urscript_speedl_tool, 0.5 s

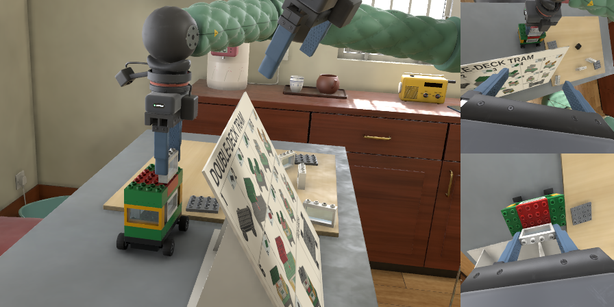R -90 291 868, 0 100 0, 18 0 98, 63. L 87 92 750, -32 87 38, 54 -16 83, 110. Base. Camera 440, 2 30 95, 100 -5 0

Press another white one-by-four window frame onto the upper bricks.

speedl(in_tool([-0.002, 0.000, 0.026, 0.00, 0.00, 0.00]), a=5) # right
rq_move(140) # right
speedl(in_tool([0.000, 0.001, -0.001, 0.00, 0.00, 0.00]), a=5) # left
rq_move(0) # left
set_base([0.000, 0.000, 0.000])
